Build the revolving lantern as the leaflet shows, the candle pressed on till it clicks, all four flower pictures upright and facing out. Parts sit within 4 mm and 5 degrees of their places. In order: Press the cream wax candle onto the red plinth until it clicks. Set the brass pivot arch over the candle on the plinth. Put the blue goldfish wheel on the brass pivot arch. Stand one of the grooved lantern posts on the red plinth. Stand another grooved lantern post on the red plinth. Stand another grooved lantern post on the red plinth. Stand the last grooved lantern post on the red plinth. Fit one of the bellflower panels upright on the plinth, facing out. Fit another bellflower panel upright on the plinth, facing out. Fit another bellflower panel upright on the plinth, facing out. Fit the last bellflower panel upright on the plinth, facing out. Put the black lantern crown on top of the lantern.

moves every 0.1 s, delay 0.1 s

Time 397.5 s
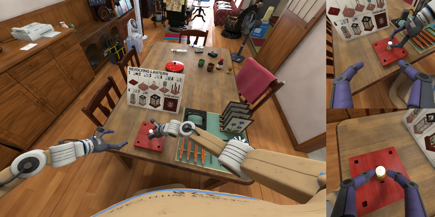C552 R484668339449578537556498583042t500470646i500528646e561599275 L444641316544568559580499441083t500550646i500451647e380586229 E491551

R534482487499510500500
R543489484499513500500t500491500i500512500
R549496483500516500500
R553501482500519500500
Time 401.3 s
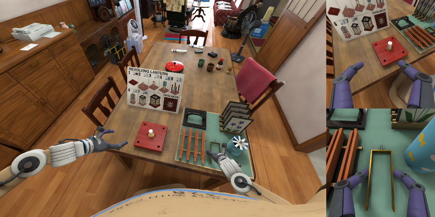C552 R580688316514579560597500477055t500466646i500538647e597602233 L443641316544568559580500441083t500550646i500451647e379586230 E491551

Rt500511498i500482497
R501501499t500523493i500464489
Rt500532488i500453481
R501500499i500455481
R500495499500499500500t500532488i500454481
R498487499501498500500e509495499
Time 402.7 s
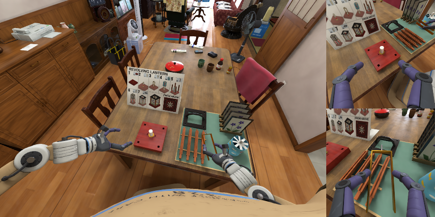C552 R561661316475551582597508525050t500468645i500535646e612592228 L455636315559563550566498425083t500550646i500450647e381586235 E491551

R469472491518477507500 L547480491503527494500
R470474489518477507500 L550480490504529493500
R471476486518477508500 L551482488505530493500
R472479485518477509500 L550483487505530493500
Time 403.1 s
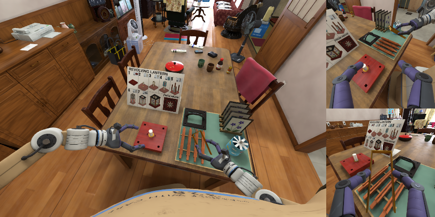C552 R547649311444526579582506557050t500468645i500535646e616590230 L476629310580555525530499405083t500550646i500450647e388586249 E491551

R473482483517477510500 L550486486504531493500
R475484482516478510500 L549489485504531494500
R476487480516477511500 L548493484504529494500
R478491479515478512500 L544497485503524495500
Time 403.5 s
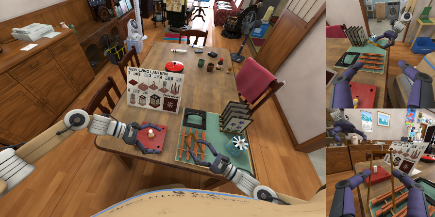C552 R535642303419499559559500581050t500468645i500535646e614592237 L498624304588546490487504401083t500550646i500450647e404582267 E491551

R481494479513480511500 L537500486503519497500
R485497482511483510500 L528502489503515498500
R489498487508488507500 L518503492501508499500
R492499492505492505500 L511502494
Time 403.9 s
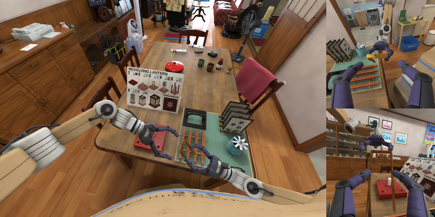C552 R529641295409479537539493592050t500468645i500535646e607597244 L511625299586543472465508407083t500550646i500450647e420577276 E491551

R495499495 L505501496500500500500
R497499498501498501500
hold
hold
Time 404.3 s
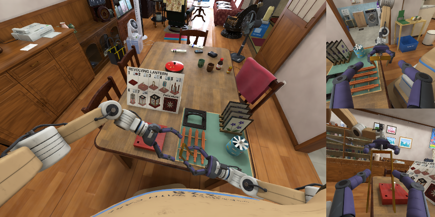C552 R528641294408476532535492593050t500468645i500535646e605598246 L512626298586543472465508407083t500550646i500450647e421577276 E491551

hold
R500498499
L501500497t500494500i500504500
L506502496500500499500
L510504495i500504500
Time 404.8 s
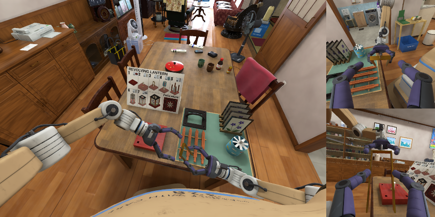C552 R528641294408476532535492593050t500468645i500535646e605598246 L513626298586543472465508407079t500547646i500452647e422578276 E491551

L512505494i500505500
L511505494
L508504495t500504500i500505500
L505501497i500505500
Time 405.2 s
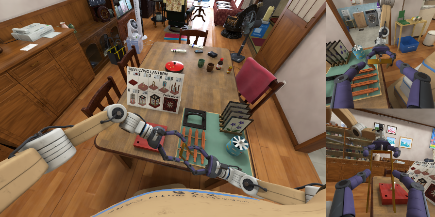C552 R528641294408476532535492593050t500468645i500535646e605598246 L518629296586542472465508407071t500545646i500457647e426579276 E491551

L501500498i500505500
Li500505500
Li500505500
Li500505500
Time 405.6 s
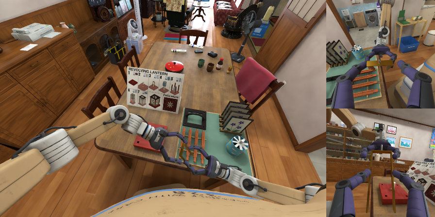C552 R528641294408476532535492593050t500468645i500535646e605598246 L519629296586542472465508407069t500548646i500463647e426579276 E491551

Lt500496500i500504499
Lt500485499i500518496
Lt500474496i500534489
Lt500469492i500544481
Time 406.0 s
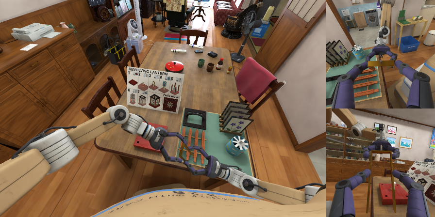C552 R528640293408476532535492593050t500468645i500535646e605598246 L519629296586542472466508406052t500537646i500469646e426579276 E491551

Lt500475493i500541482
R500499500 Lt500469490i500547478
hold
Lt500470491
Rt500517496i500475494
Rt500499500i500499500
R503500499t500498500i500502500
R508501497t500497500i500504500
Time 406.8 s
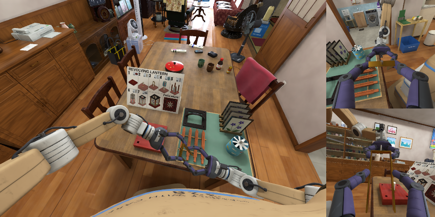C552 R528641293408476532535492593055t500465646i500536646e605598246 L519629296586542472466508407050t500536645i500470646e426579275 E491551

R516502495499502498500t500494500i500507500 L498498499500498500500
R524502495498506496500t500493500i500505500 L495497502500495501500
R530502497497510494500t500495500 L490496507500490502500
R533500501495515492500 L485496513500483504500e471512485
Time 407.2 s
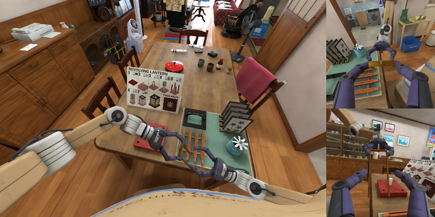C552 R538642292410482540542492591067t500458646i500541646e610595240 L517629298587544479473508404050t500536645i500470646e421582273 E491551

R534499505493519490500 L480496518500477506500e467515479
R535499508491522488500e521479471 L476496522500473507500
R535499510489524488500e518478474 L474498524499470507500
R534499511489525489500 L475499525498469507500
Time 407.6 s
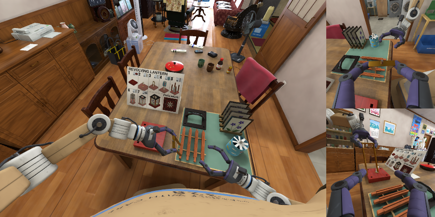C552 R553643297424503565565494576067t500458646i500541646e620586229 L508629308584553511509506401050t500536645i500470646e409588263 E491551

R535500511488525490500 L475500526497469507500
R535501511486525491500 L475500526496469507500
R534501512485525492500 L475501526495468506500
R533501512485525493500 L475502526494468506500
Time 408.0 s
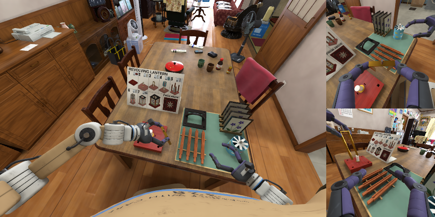C552 R569644303453526584587496550067t500458646i500541646e624579222 L497630320566562542552503414050t500536645i500470646e406592256 E491551

R534502512485525494500 L475503527494467505500
R535503512484526496500 L475504528493467505500e516504503
R534503513483526497500 L477507527492468504500e519502507
R534504514482526499500 L478510527493468503500
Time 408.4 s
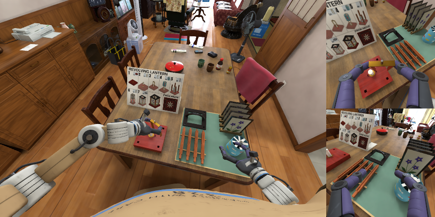C552 R585647309487549586599498516067t500458646i500541646e624577219 L485632333537571559585500447050t500536645i500470646e412594257 E491551

R535505514482526500500e501505513 L481516522494473503500e522503504
R535508514482526502500 L486523515495479502500e518502504
R533509514483525503500 L492528508497487501500
R527509512485522504500 L497529503
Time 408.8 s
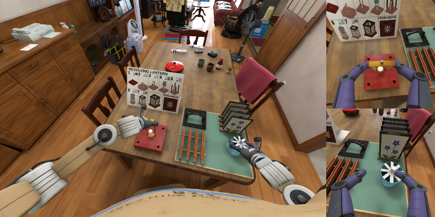C552 R600651315514569571598500480067t500458646i500541646e625579226 L478642340516577562597499476050t500536645i500470646e419595258 E491551

R521508508489517503500 L499525500500499501500
R514505504493512502500e496506509 L499516499
R506502501496507501500e495507503 L500508499501500500500
R502500500e497504501
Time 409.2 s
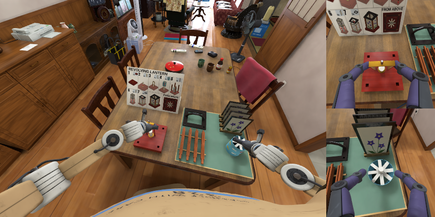C552 R607654317524577559592500462067t500458646i500541646e624581230 L478650340515577562597499478050t500536645i500470646e420595258 E491551

R499499499499500500500
R499499499
hold
hold
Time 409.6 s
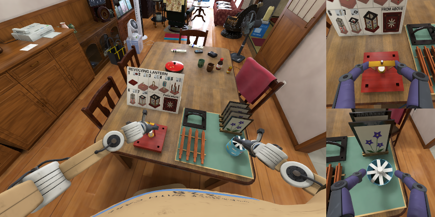C552 R607655318524578558592500462067t500458646i500541646e624581230 L478651340515577562597499477050t500536645i500470646e420595258 E491551

hold
R498498499
R497498498 L499499498
hold
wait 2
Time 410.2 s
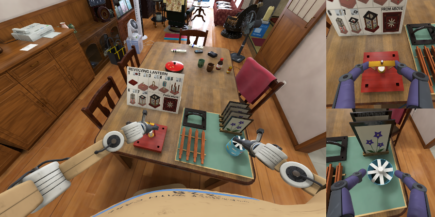C552 R607654317524578558592500462067t500458646i500541646e624581230 L478651340515577562597499477050t500536645i500470646e420595258 E491551

L499499499
L499501499
L499502499
L500503498
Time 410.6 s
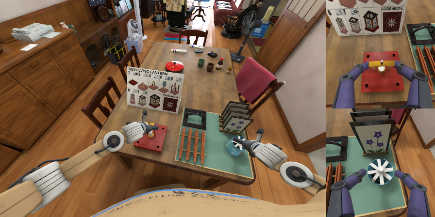C552 R607654317524578558592500462067t500458646i500541646e624581230 L478651340515577562597499477050t500536645i500470646e420595258 E491551

L500503498
L499502499
L499501499
L499501499
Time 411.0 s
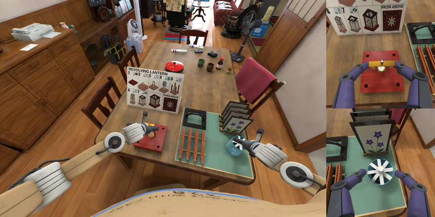C552 R607654317524578558592500462067t500458646i500541646e624581230 L478653340515577562597500477050t500536645i500470646e421595258 E491551

L499501499
L499501500499500499500
L498501500498500499500
L498502500
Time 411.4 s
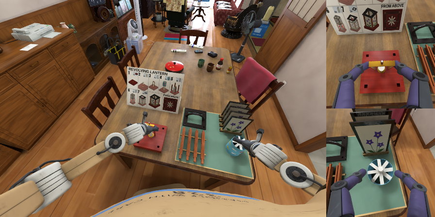C552 R607654317524578558592500462067t500458646i500541646e624581230 L478654341515577561597498477050t500536645i500470646e421595258 E491551

L499503499
L499504499
L499504499
L499504499
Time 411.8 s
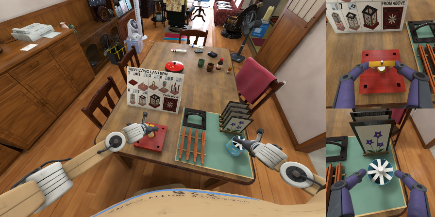C552 R607654317524578558592500462067t500458646i500541646e624581230 L478657341515578561597498477050t500536645i500470646e422595258 E491551

L500504499
L500504499
L499504499
L499503498
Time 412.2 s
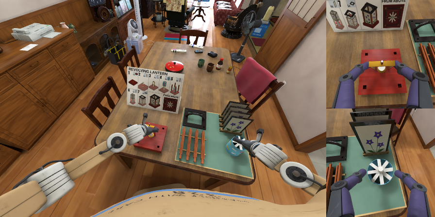C552 R607654317524578558592500462067t500458646i500541646e624581230 L478659341516578561597498477050t500536645i500470646e423596258 E491551

L499502498
hold
hold
R499500500t500505500i500495500
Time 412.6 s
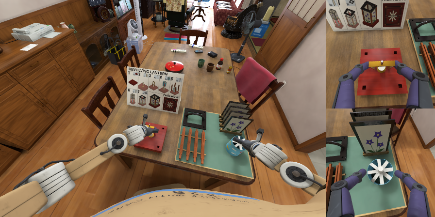C552 R607654317524578558592500462067t500458646i500541646e624581230 L478660341516578561597498477050t500536645i500470646e423596258 E491551

R500502501e495506497
R500503501t500505500i500495500e492508495
R500503501t500505500i500495500e492508496
R500504502t500505500i500495500
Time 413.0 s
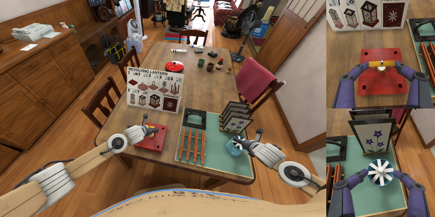C552 R607656318524578558592500462056t500464646i500536646e621584229 L478660341516578561597498477050t500536645i500470646e423596258 E491551

R500505502t500505500i500495500
R501504502t500505500i500495500
R501504502t500505500i500495500
R500504501t500505500i500495500
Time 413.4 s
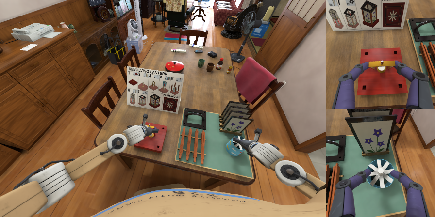C552 R608659320524578558592500462043t500470646i500530646e620586230 L478660341516578561597498477050t500536645i500470646e423596258 E491551

R500503501t500505500i500495500
R499502501t500505500i500495500
R499502501t500505500i500495500
R500501500t500505500i500495500
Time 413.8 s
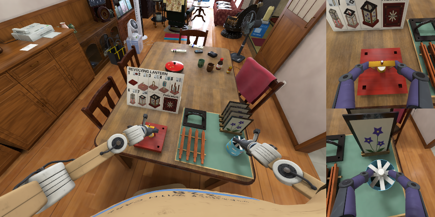C552 R608661321524578558592500462031t500477646i500524646e619587230 L478660341516578561597498477050t500536645i500470646e423596258 E491551

R500500499t500505500i500495500
Rt500505500i500495500
Rt500505500i500495500
Rt500505500i500495500
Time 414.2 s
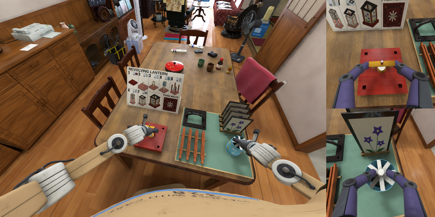C552 R608661321524578558592500462019t500483646i500518646e619587230 L478660341516578561597498477050t500536645i500470646e423596258 E491551

Rt500504500i500495500
Rt500504500i500495500
Rt500505500i500495500
Rt500505498i500492497
Rt500516492i500475487
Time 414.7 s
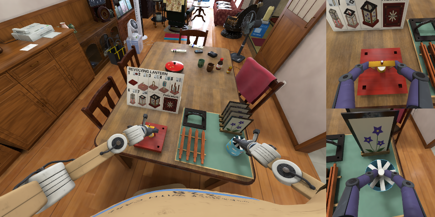C552 R608661321524578558592500462011t500488647i500514647e619587230 L478660341516578561597498477050t500536645i500470646e423596258 E491551

Rt500525484i500462475
Rt500527483i500460473
Rt500527484i500460473
hold
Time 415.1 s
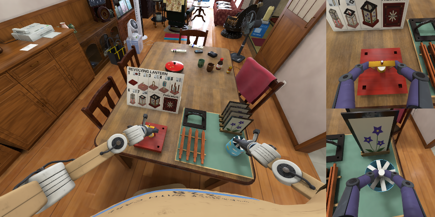C552 R608661321524578558592500462007t500490645i500513646e619587230 L478660341516578561597498477050t500536645i500470646e423596258 E491551

R499498499 Lt500476494i500536486
R498494500 Lt500492499i500513497
R497489500500499500500e499500496 L499498499t500501500i500499500
R493482500500498500500e497501493 L499494497500501500500t500503500i500497500
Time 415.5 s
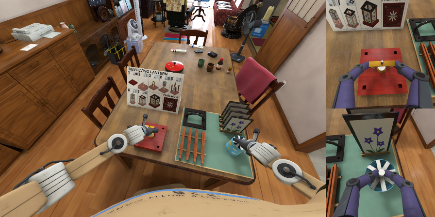C552 R607659321524578558593500462007t500490645i500513646e619587230 L478660341515578561597498477053t500538645i500469646e423596258 E491551

R487476501500497500500 L498488494501501500500t500504500i500496500e491499500
R478470502500496500500 L495477491502504500500t500506500i500490500e482499497
R470466504501495500500 L492468487502507499500t500504500e475500493
R462466505501493500500 L488460482503511498500t500500501i500494501e468500487
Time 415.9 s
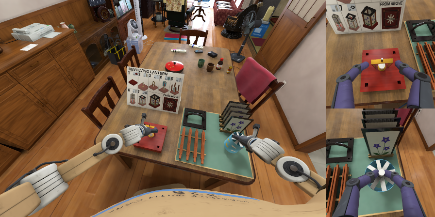C552 R599648322520578559595500468007t500490645i500513646e619586229 L476651337519577561596498472067t500544645i500460646e415596256 E491551

R455469506500492500500 L484455477505515498500e462498483
R449473508500492500500 L479455472506519498500e457494481
R445476508500491500500e506496553 L475460468506521497500e453489480
R446480507500491500500e508487565 L473466466506521496500
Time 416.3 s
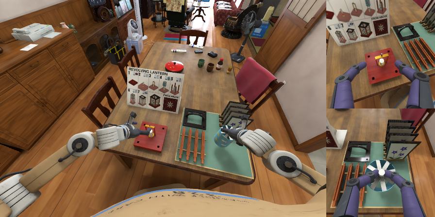C552 R579636326513578562598500479007t500490645i500513646e620587244 L469633326537570561586499449068t500542646i500458647e398593248 E491551

R448482506500492500500e498491560 L472471463505521496500
R448483505500492500500e482504544 L474478465504519496500
R443484504500492501500i500459472e469517532 L477483468504516496500
R441485505499491501500e460522527 L483488476503512497500
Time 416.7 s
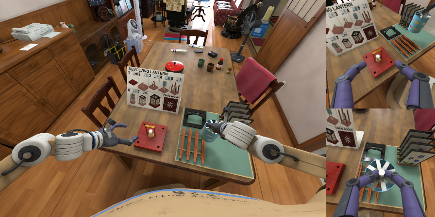C552 R557629329507577563600499491007t500490645i500513646e615586265 L459623312555564553570500428068t500542646i500458647e380584236 E491551

R442485506499491501500e456522524 L490492484502508498500
R443485507500491501500e454518522 L495496493
R446486508500492500500
R446487508500492500500
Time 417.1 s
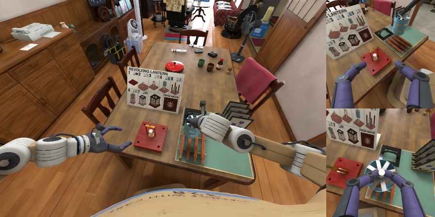C552 R532623332499578563600499503007t500490645i500513646e596593276 L457622308560562551565500424068t500542646i500458647e376581233 E491551

R446488507500491501500
R445488507500491501500
R444488507500491501500
R444488508500492501500
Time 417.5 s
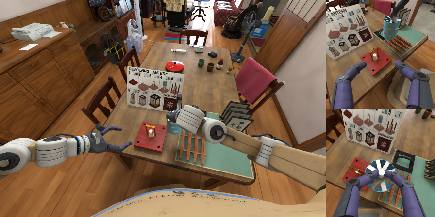C552 R509619336491578562599499516007t500490645i500513646e576595282 L457622308560562551564500424068t500542646i500458647e376581233 E491551

R446490508500492501500
R451495507501492501500
R458501506501493501500
R467510504500494501500
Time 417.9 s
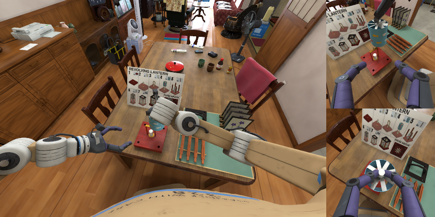C552 R487617339484578561597499526007t500490645i500513646e559592285 L457622308560562551564500424068t500542646i500458647e376581233 E491551

R476518503500495501500
R487527501
R495533500
R501535500
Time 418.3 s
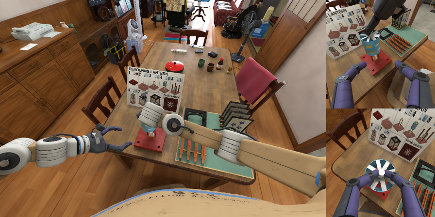C552 R479628340482578560595499530007t500490645i500513646e554592284 L457622308560562551564500424068t500542646i500458647e377581233 E491551

R502535499
R503530499 L501498499
R502523499
R502515499e500500500
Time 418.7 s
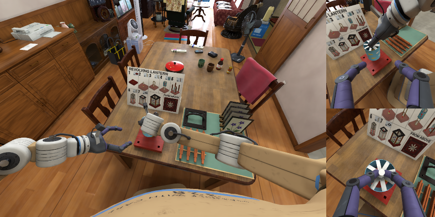C552 R479641340481578560595500530007t500490645i500513646e554593282 L457622308560562551564500424068t500542646i500458647e376581233 E491551

R502509498
R502504499
hold
hold
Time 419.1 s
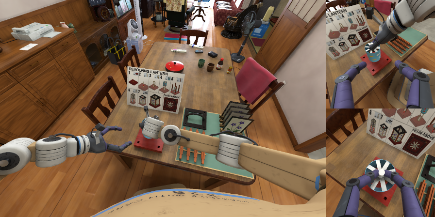C552 R479644340481578560595500530007t500490645i500513646e554593282 L457622308560562551564500424068t500542646i500458647e376581233 E491551

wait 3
R503498499 L502499499
L503499499
R503499499t500525485i500459471
hold
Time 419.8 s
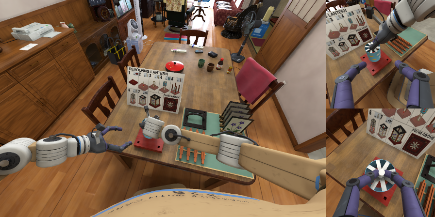C552 R480644340481578560595500530007t500490645i500513646e555593282 L457622308560562550564500423068t500542646i500458647e377581233 E491551

hold
hold
R501500500501500499500
R502502500501500497500
R502503500501500496500
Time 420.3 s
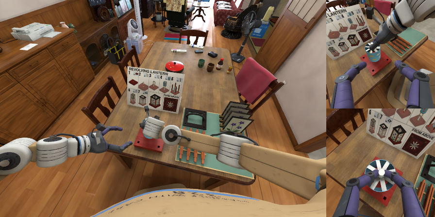C552 R480645341482578560595499530007t500490645i500513646e554593282 L457622308560562551564500424068t500542646i500458647e377581233 E491551

R502503500
R502503500 L501499499
R501503499
R501503499
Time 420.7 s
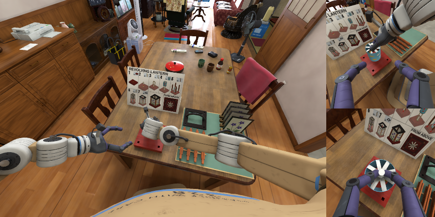C552 R481647341485578561595496530007t500490645i500513646e553593282 L457622308560562551564500424068t500542646i500458647e377581233 E491551

R501502499
R501502499
R501502499
R501502499
